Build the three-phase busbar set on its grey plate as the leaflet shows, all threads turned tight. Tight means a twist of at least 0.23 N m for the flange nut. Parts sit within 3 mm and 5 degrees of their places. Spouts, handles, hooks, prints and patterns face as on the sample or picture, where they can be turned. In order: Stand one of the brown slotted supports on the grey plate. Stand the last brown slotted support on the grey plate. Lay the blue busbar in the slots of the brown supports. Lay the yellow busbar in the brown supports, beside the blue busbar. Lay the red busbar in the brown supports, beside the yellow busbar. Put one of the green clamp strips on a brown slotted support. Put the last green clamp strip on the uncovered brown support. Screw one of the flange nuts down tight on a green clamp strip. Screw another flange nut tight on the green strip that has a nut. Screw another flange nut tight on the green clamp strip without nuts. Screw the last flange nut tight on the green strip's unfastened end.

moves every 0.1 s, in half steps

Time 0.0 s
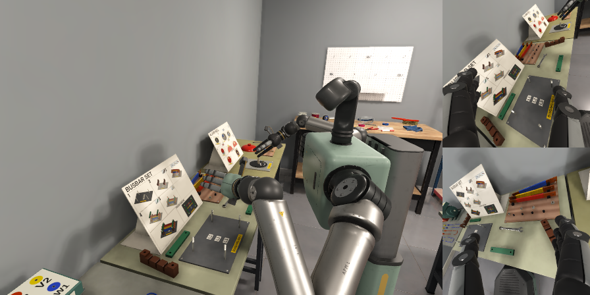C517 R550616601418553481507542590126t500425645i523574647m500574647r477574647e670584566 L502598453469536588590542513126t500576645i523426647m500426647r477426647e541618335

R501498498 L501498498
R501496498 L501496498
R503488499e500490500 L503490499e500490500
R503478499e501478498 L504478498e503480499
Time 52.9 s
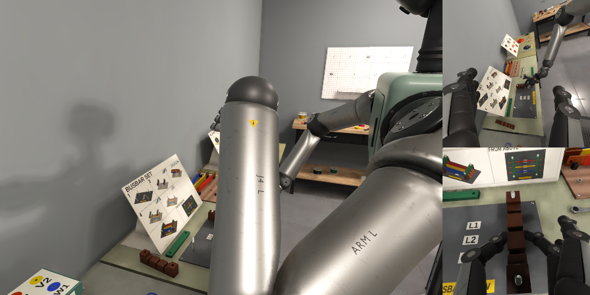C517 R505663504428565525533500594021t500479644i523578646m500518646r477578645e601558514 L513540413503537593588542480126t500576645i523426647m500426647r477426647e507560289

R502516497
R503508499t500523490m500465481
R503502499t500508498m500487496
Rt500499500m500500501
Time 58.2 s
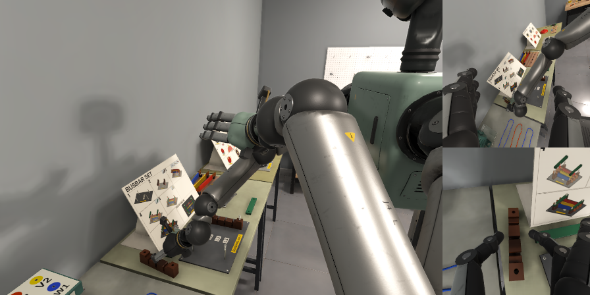C517 R444654438436564543548489587043t500469645i523602629m500530647r477603629e535571466 L508540397475537590590542508126t500576645i523426647m500426647r477426647e539560277

hold
hold
R504514500
R504532500501500503500
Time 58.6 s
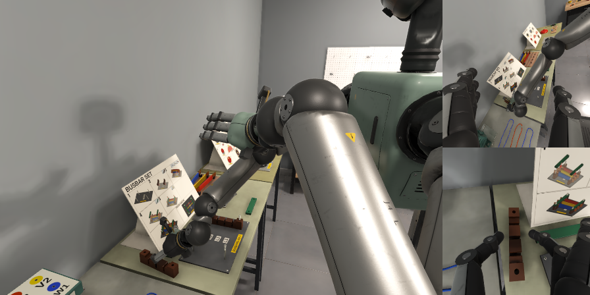C517 R444655437436564542547489587043t500469645i523602629m500530647r477603629e535571466 L508540397475536590590542508126t500576645i523426647m500426647r477426647e539560277

R504544500
R503544499
R503538502500498500500
R503528502
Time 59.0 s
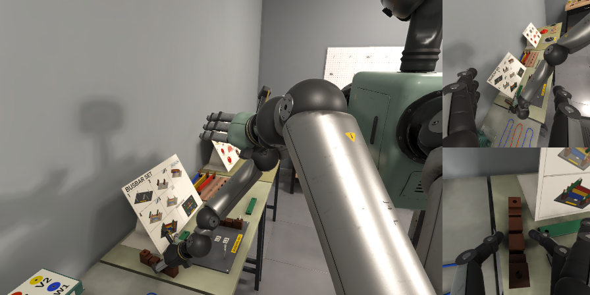C517 R444665437436563543547489588043t500469645i523602629m500530647r477603629e537574459 L508540397475536590590542508126t500576645i523426647m500426647r477426647e539560277

R503518502
R503510502
hold
hold
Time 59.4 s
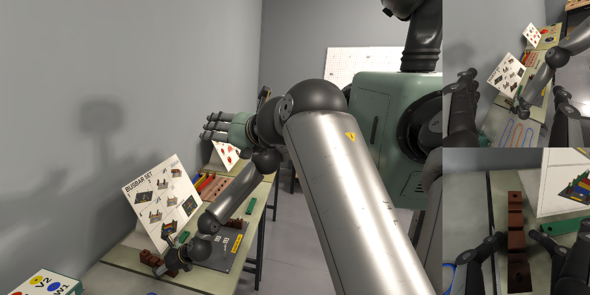C517 R445668437435564542547489588043t500469645i523602629m500530647r477603629e538576456 L508540397475536590590542508126t500576645i523426647m500426647r477426647e539560277

Rt500501500m500498500
Rt500505500m500495500
Rm500495500
Rt500505500m500495500
Rt500505500m500495500
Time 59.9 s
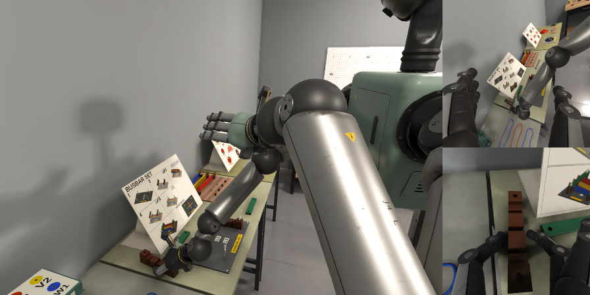C517 R445668437435564542547489588034t500473645i523602629m500525647r477603629e538576456 L508540397475536590590542508126t500576645i523426647m500426647r477426647e539560277

Rt500505500m500495500
Rt500505500m500495500
Rt500504500m500495500
Rt500502500m500499500
Rt500511496i500498502m500482493r500498501
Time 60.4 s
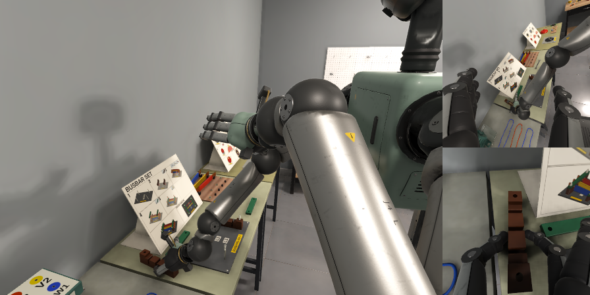C517 R445668437435564542547489588025t500478645i523602629m500521647r477603629e538576456 L508540397475536590590542508126t500576645i523426647m500426647r477426647e539560277

Rt500523490i500494505m500465481r500496504
Rt500531484m500454470r500494505
Rt500531484i500494505r500494505
Ri500494505m500456472r500494505
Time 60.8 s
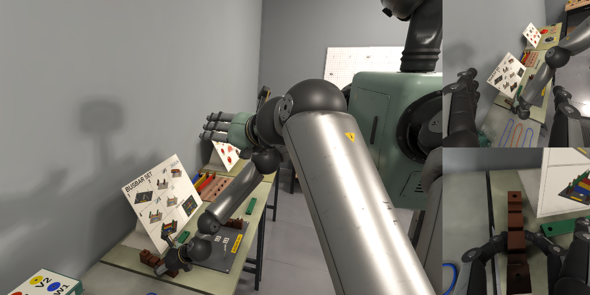C517 R444668437435564542547489588021t500479644i523597634m500518646r477597634e538576456 L508540397475536590590542508126t500576645i523426647m500426647r477426647e539560277

Ri500494505r500494505
Ri500493505r500493505
hold
R502494501
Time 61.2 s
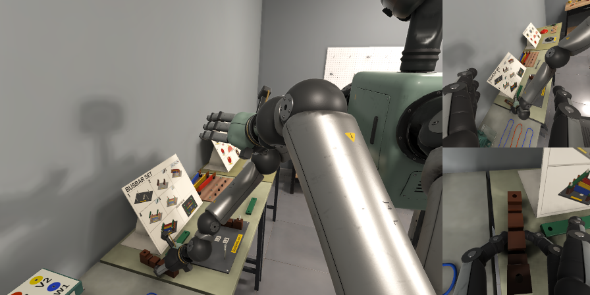C517 R445668437435564542547489588021t500480644i523590639m500518646r477590639e538576456 L508540397475536590590542508126t500576645i523426647m500426647r477426647e539560277

R502482501i500498501r500497502
R503466502i500497501r500497502
R505446503e494486543
R508434502i500496502
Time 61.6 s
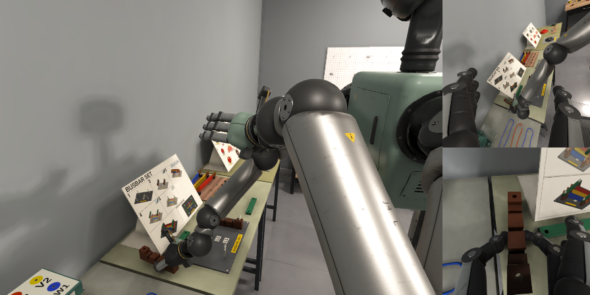C517 R445661437435564542547489588021t500480644i523586641m500518646r477587641e536573462 L508540397475536590590542508126t500576645i523426647m500426647r477426647e539560277

R521430496i500494503
R536430489
R559442481i500495503
R577454475500502500500i500496502
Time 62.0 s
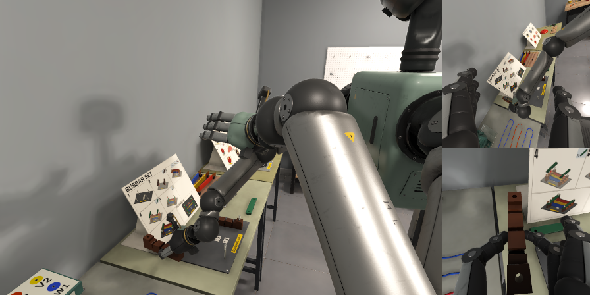C517 R452647435435563542547490588021t500480644i523581644m500518646r477586642e538572473 L508540397475536590590542508126t500576645i523426647m500426647r477426647e539560277

R591466470
R597476468
R601486466
R601492466
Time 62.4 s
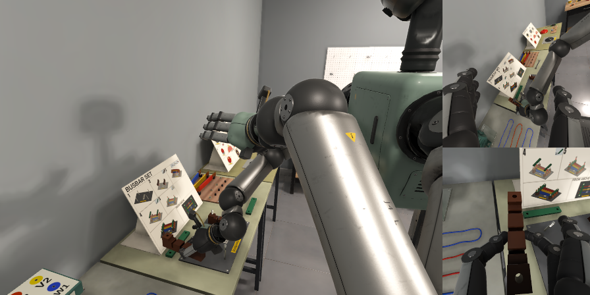C517 R472641428435563542547490588021t500480644i523578645m500518646r477586642e547581478 L508540397475536590590542508126t500576645i523426647m500426647r477426647e539560277

R605496466
R601498468
R601500473501500498500e542534503
R596498481500498500500e537526508
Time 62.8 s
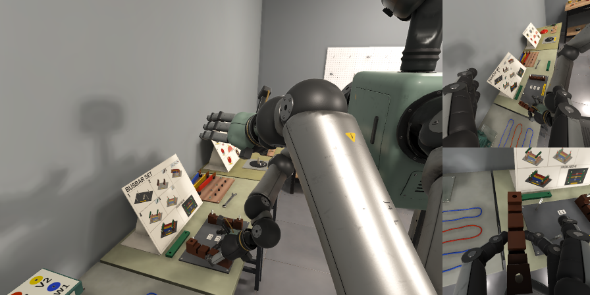C517 R494641421435564542547490588021t500480644i523578645m500518646r477586642e557591478 L508540397475536590590542508126t500576645i523426647m500426647r477426647e539560277

R581498496500496500500e531518513
R565500507500496500500
R538500526500496500500
R516500541498494499500
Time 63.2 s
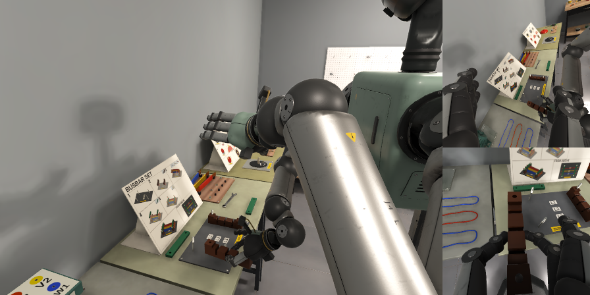C517 R507641422434564540544490589021t500480644i523578645m500518646r477586642e563593482 L508540397475536590590542508126t500576645i523426647m500426647r477426647e539560277

R489498559498492499500
R470500573500492500500
R452500583500490500500
R447502585498490499500
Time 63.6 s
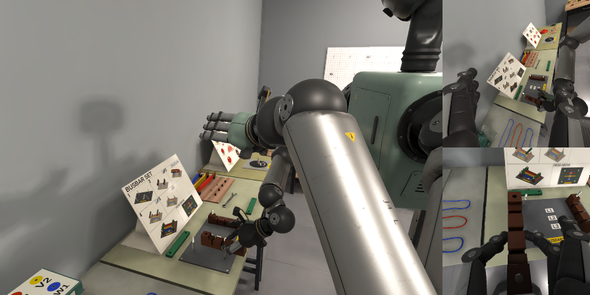C517 R501642436432564535538490592021t500480644i523578645m500518646r477586642e561584496 L508540397475536590590542508126t500576645i523426647m500426647r477426647e539560277

R446504582498490499500
R453508570500492500500
R463510557500494500500
R475514539500496500500
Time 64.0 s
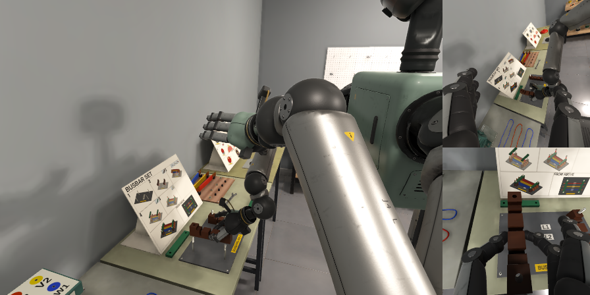C517 R491644451430564530532491594021t500480644i523578645m500518646r477586642e549564505 L508540398475537590590542508126t500576645i523426647m500426647r477426647e539560277

R488514521
R498514508
hold
hold
